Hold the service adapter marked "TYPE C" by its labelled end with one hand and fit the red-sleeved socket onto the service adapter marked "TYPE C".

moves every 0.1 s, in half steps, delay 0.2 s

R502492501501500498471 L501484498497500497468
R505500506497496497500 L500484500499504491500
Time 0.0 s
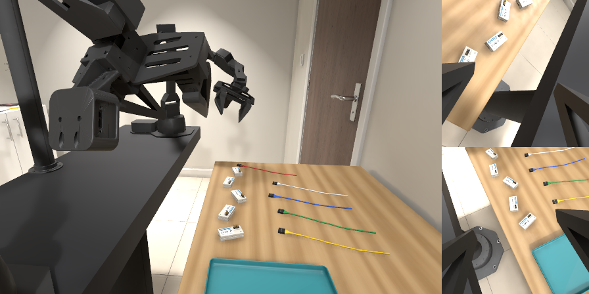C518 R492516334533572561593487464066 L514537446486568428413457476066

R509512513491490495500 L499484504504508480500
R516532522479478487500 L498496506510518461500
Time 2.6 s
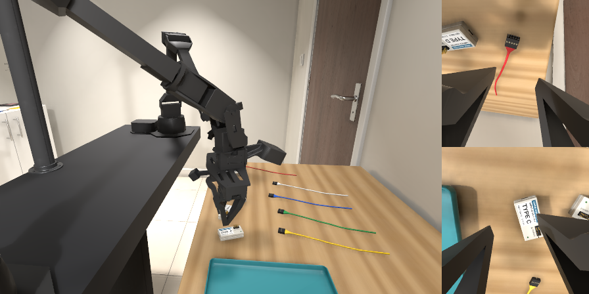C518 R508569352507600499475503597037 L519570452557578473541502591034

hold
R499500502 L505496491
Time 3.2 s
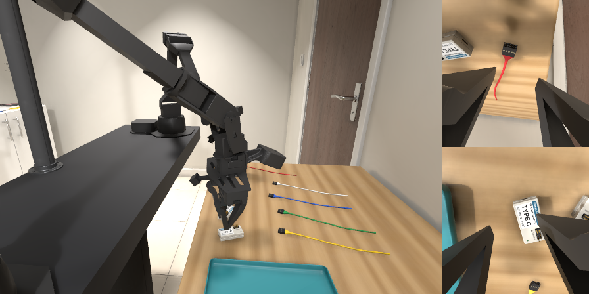C518 R508571353508600499474503597037 L520573452557578473542501591034

R498542514502498494500 L517532478
R498538508 L515528484498502499500
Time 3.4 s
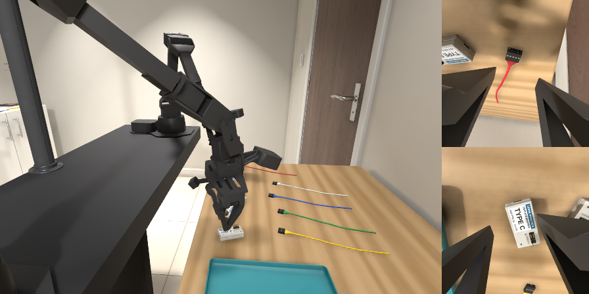C518 R508574355511599499473504596037 L520575450557578472542502591034

R499528502 L512518489
R500518500 L509510492
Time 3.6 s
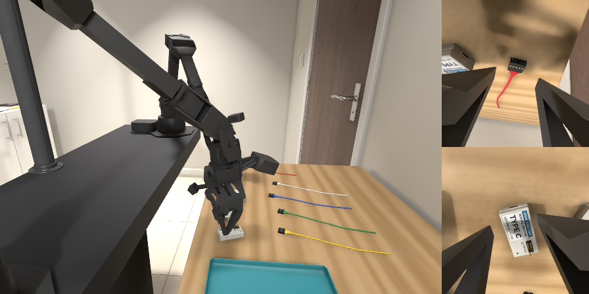C518 R508577356513599500473504596037 L521578449557578472542503591034

L506504494
R500504500 L506502495
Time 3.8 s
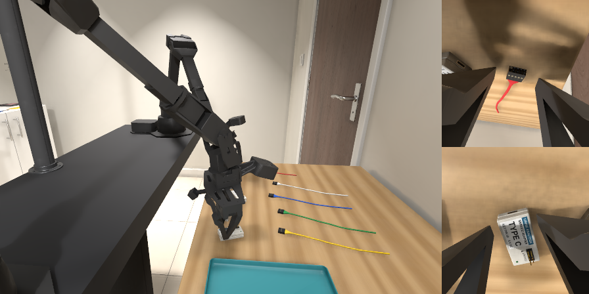C518 R508580356513599500473504596037 L521580449556578472542502591034

hold
hold
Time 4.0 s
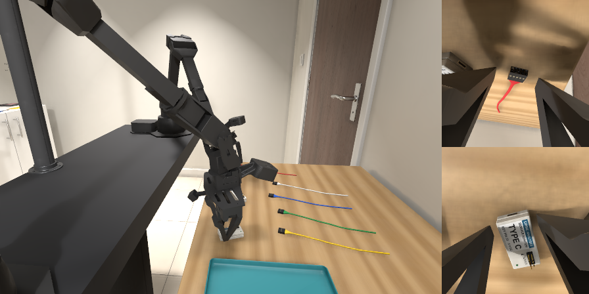C518 R508580356513599500472503596037 L522580448556577471542503591034

R500500500501500498463 L505502497500500500466
hold
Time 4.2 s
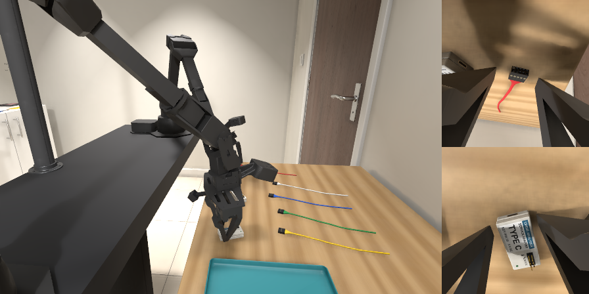C518 R508581356513599500472504596037 L522580448557577471543503590034

hold
R500498500500500500500
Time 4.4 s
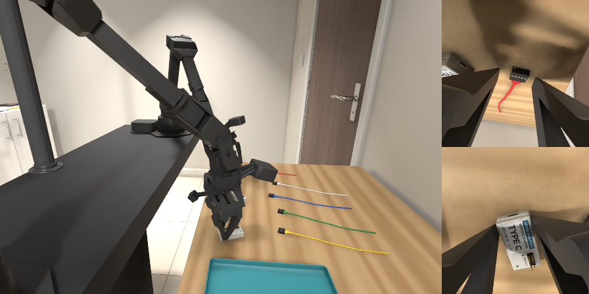C518 R508581356513599500473504596024 L521580448556577471543503590014

R501494503 L506498500500498500500
R505470510501504496500 L509480497497498497500
R513442519504510493500 L511460493493500496500
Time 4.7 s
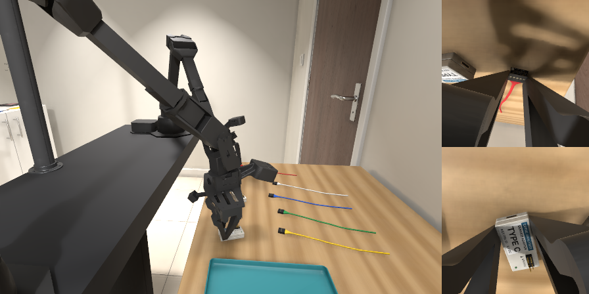C518 R508581356513599500473504596024 L522580448556577471543503590013

R521418534507524492500 L513444491
R531402549507540490500 L513430491492498493500
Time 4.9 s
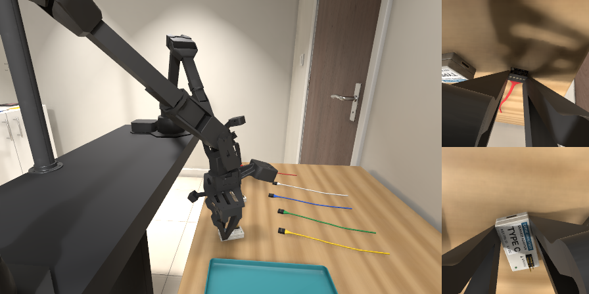C518 R508581356513599500473504596024 L522580448556577471543503590013

R536422568505556489500 L512418489
R536454578502566492500 L510414486489498495500
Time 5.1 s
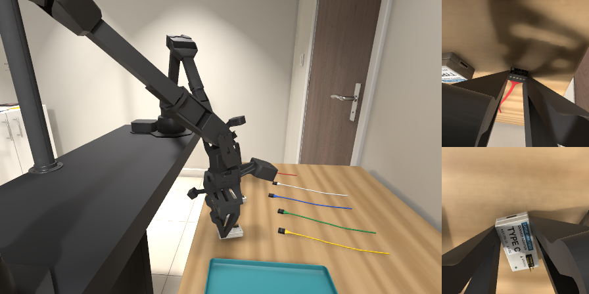C518 R508579357512599498478504597024 L522580448556578471543502590013

R538478587504572495500 L512414483489502495500
R537496589503576497500 L512414476489504495500
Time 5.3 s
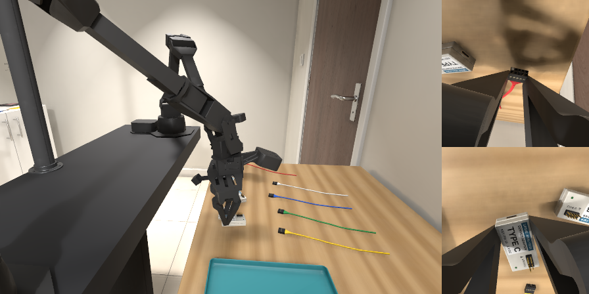C518 R510573360513599497492504600024 L522577448556578471543502590013

R541496590504580495500 L511414470489506495500
R542496593502582494500 L509414463489508495500
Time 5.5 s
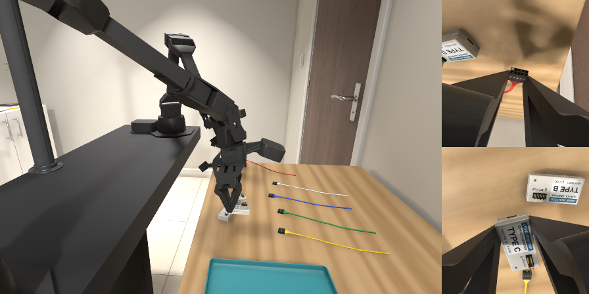C518 R512571366514599495512503599024 L522573448556578471544502590013

R542496595504582495500 L509416459489508495500
R540496594504582495500 L510420455489508495500
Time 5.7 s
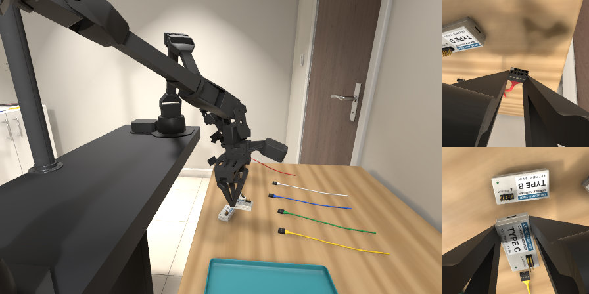C518 R515572373513599493534503594024 L522570447556577470546502589013

R542496595504582493500 L508438452493508496500
R541498592504578493500 L508454452494510498500
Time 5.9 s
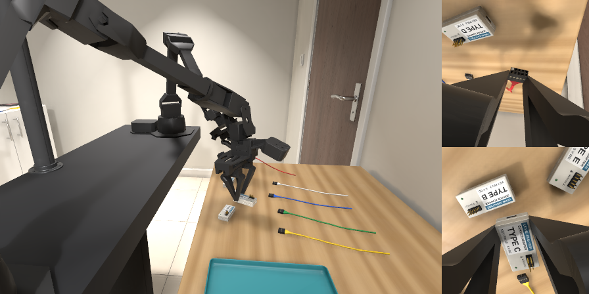C518 R518572379512599490555502583024 L522567445555577468548502588013

R539510585504572495500 L508460452496510499500
R536524574504564495500 L508466454496508499500
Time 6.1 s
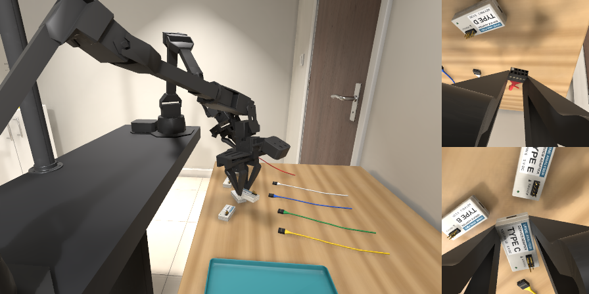C518 R521573386510599488573501568024 L523564442554577466550502586013

R527536556504552495500 L507472458498506499500
R519538539503538497500 L506474462
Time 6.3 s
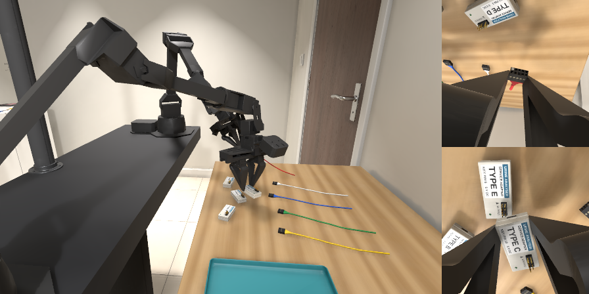C518 R524574393509599486586500551024 L523561439553577464553503585013

R515528528503522497500 L505476470497504497500
R511514520505510497500 L503478476
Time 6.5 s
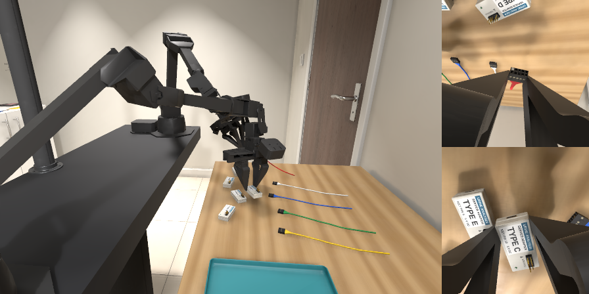C518 R527578397507599485593499536024 L523560436552577463555503584013

R508508515
hold
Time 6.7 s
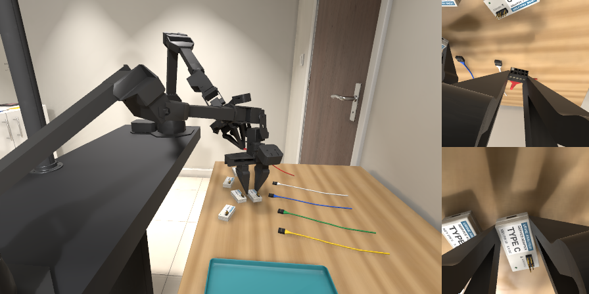C518 R528581399506599484596498529024 L523559434552577463556503583013

hold
R502506507503500499500
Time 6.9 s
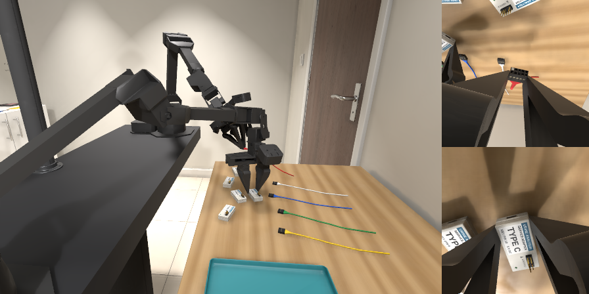C518 R528581400507599485596498528024 L523558433552577462556503583013

hold
hold
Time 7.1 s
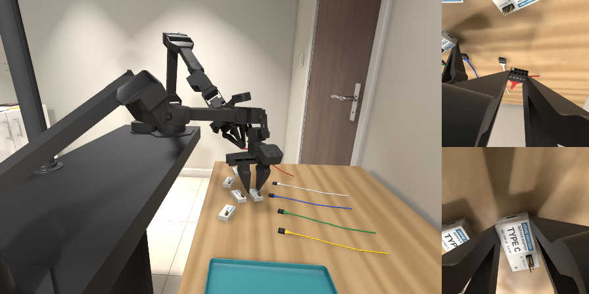C518 R529581400507599485596497528024 L523558433552577462556503583013

R500506506503500499513
hold
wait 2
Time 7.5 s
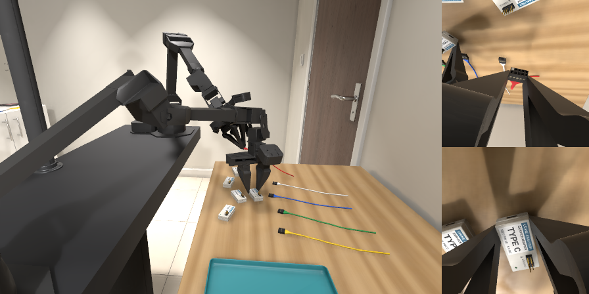C518 R529581400507599485596497528024 L523558433552577462556503583013

R501496504 L503488490
R504462508501500498500 L505490478498502499500
R509424505501496496500 L507490458498504499500
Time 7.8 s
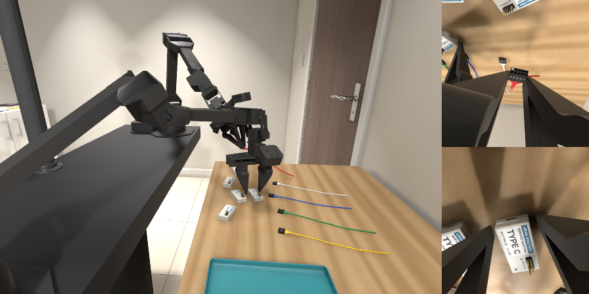C518 R529582400507599486596497527036 L523558433552577462556503583013

R515400478506488502500 L509494425498508499500
R518396443515476511500 L510496394498512499500
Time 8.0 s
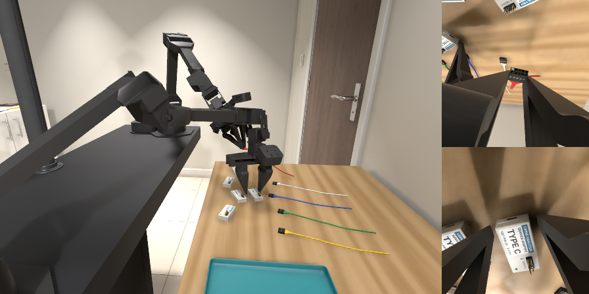C518 R528581400507599485596498527037 L524558432552577462556503583013

R522396408531462522500 L513498370498518499500
R525404386546452529500 L513500355496522499500
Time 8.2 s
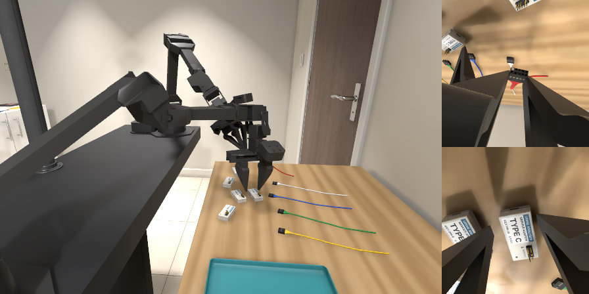C518 R528578399504599484595501532037 L524558427551577461558503581013

R521422377555448532500 L513500349496524499500
R518434376557450532500 L512502347496524499500
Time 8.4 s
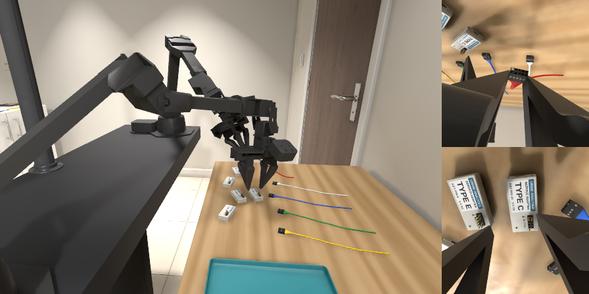C518 R529574391497599490590507543037 L525559418549577459562502578013

R517438386553456525500 L512506347496524499500
R515440398547466517500 L513516349496522499500
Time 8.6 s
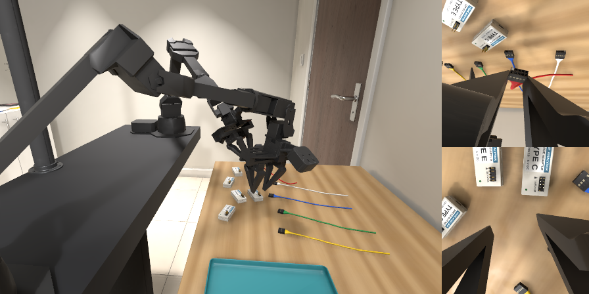C518 R530572381486599502581510557037 L526560406546577456568502574013

R512444422535476509500 L510544367496516499500
R510446447524486503500 L509570390496510499500
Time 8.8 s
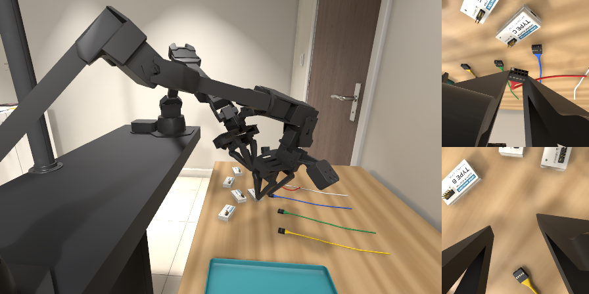C518 R531571372476596513572509569037 L527562395543577453572502569013

R506450473 L506582420
R505452489 L504578447
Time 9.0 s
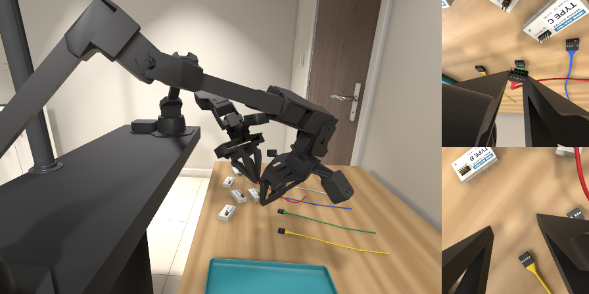C518 R531570367472594518568506573037 L528565387541577451575502566013

L503560471
L500538485
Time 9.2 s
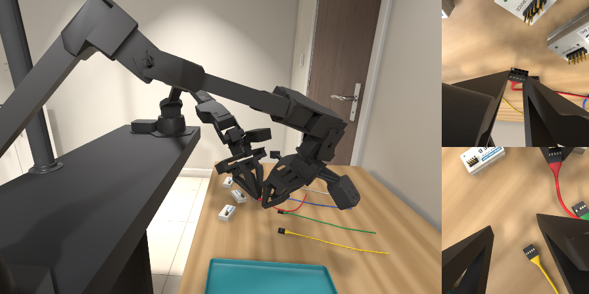C518 R531569364469593521566505575037 L528573380540577450576502565013

L500524494
hold
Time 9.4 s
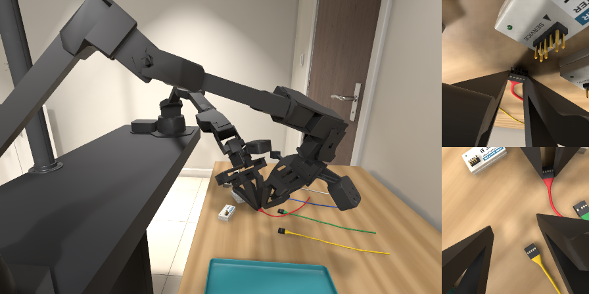C518 R531569363469593521566505575037 L529579378540577450576502565013

hold
hold
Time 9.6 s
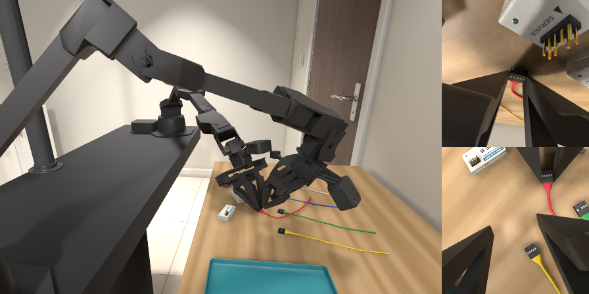C518 R531569363469592521566505575037 L529579377541575448576503565013

R508456502505500491490 L494524505503500503525
hold
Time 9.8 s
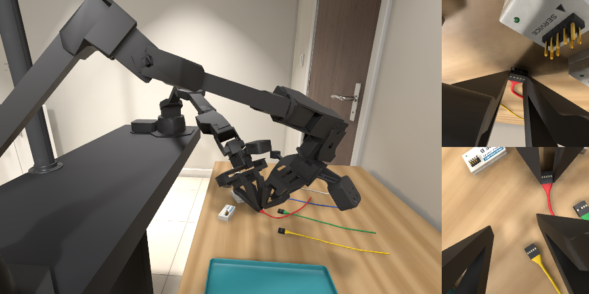C518 R531569363469592521566505575037 L529579377541575448576503565013

hold
L482524497503502503500
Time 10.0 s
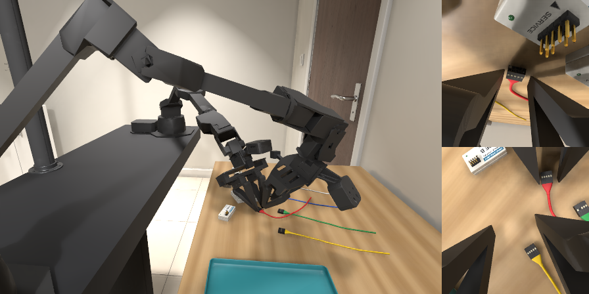C518 R531569363469592521566505575027 L531579378542575448576502565034

R507458504 L482516497
R505470510504500495500 L486476491497502501500
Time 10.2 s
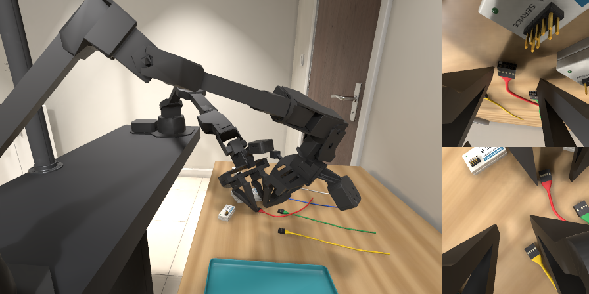C518 R531569363469592521566505575027 L531579378542575448576503565037

R503482516503500497500 L488430490492504498500
R504486526 L490400505491508495500
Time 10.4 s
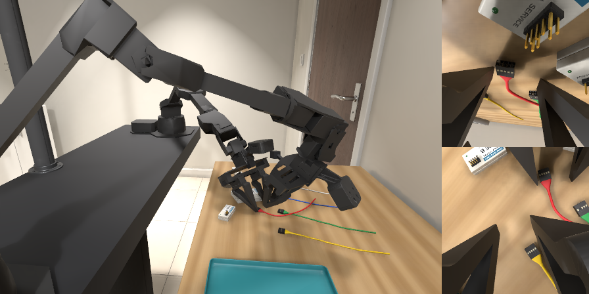C518 R531569363469592521566505575027 L531579378542575448576502565037

R505488537 L490380524490514493500
R505490545503498497500 L495376549486528490500
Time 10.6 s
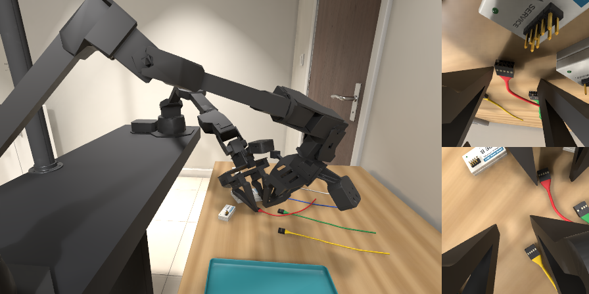C518 R531569363469592522566505575027 L530579378541575449576503565037

R505490552505498497500 L503386570481540486500
R507492552 L509410578479540487500
